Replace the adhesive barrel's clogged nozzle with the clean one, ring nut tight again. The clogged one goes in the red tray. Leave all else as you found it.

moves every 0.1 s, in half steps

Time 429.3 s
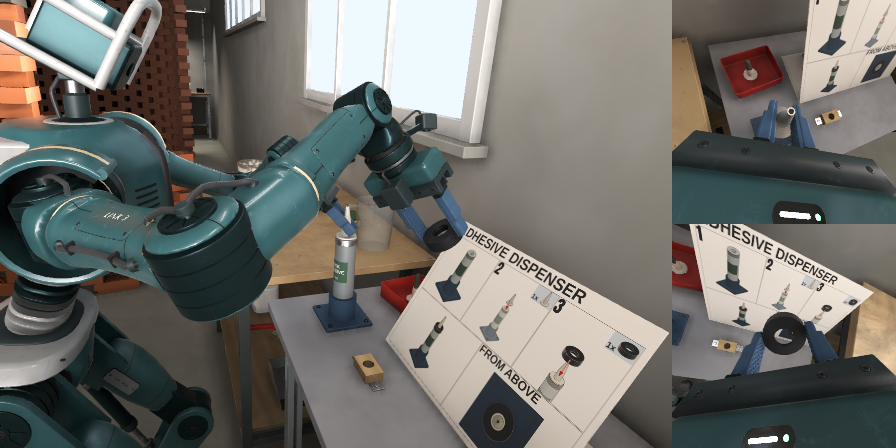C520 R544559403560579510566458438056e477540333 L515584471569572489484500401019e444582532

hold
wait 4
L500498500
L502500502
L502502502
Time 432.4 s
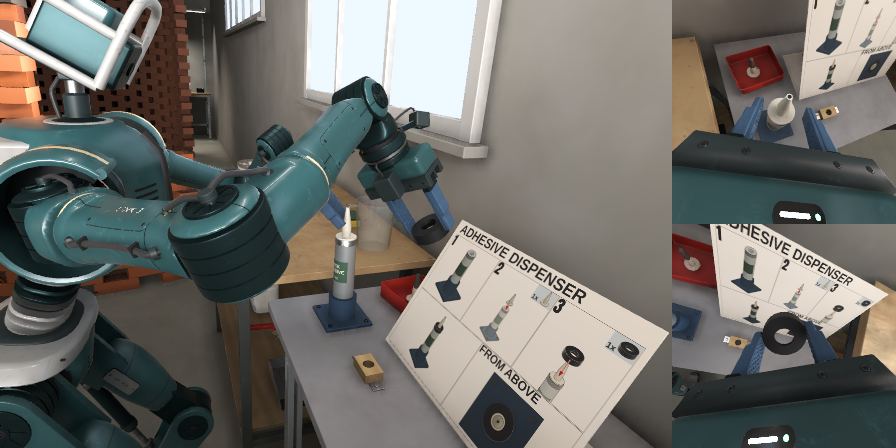C520 R539559412554583510570461440056e480538338 L508578472569572490486500401056e443580534

R459502589496496520500 L436438531500482500500e499424543
R459502591495496521500 L440450556500478500500e478414563
R459502593495496521500 L449466579500478502500e455424574
R459502593495494521500 L459480593500480502500e437448572
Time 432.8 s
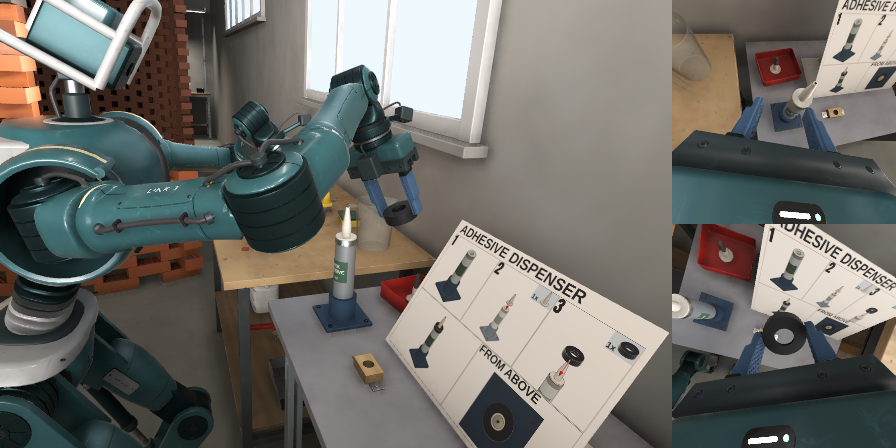C520 R530560432540591508577471444056e488534355 L496567485570571501502500400056e439564546

R457502593495494521500 L466488595500482502500e431476562
R457500591495496521500 L472492588500484502500
R459502591495496521500 L475494574500486502500
R459502591498494520500 L481494557502488500500
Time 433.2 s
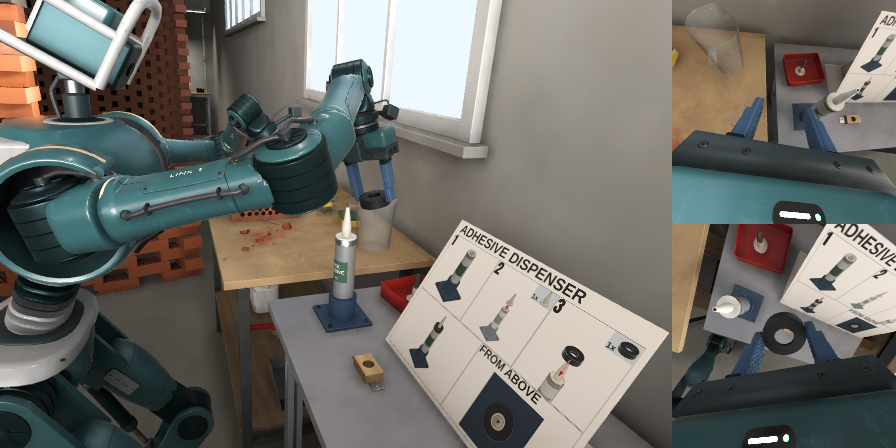C520 R521560451524597505583482447056e491530375 L490566503569572509513500401056e424561557

R457502591498494520500e492474588 L487496540502492500500
R457504591496496520500e485474593 L493498521
R461514581495496521500e486494589
R470540559495494523500
